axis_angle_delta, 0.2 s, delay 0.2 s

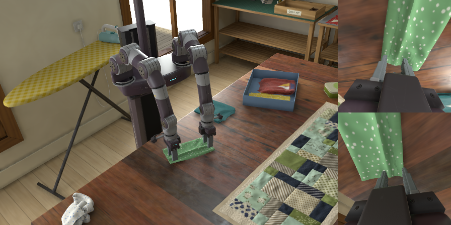R 464 -115 39, 1 0 -100, 100 -4 1, 39. L 471 96 37, 1 -1 -100, -100 4 -1, 39. Base. Camera 1683 -638 1214, -76 33 -56, 45 89 -9

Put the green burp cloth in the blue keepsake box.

right position: 0.7 0.0 1.1; rotation: -0.22 -0.97 0.14 0.1
left position: 0.6 -0.1 1.1
base: 0.0 0.0 0.0
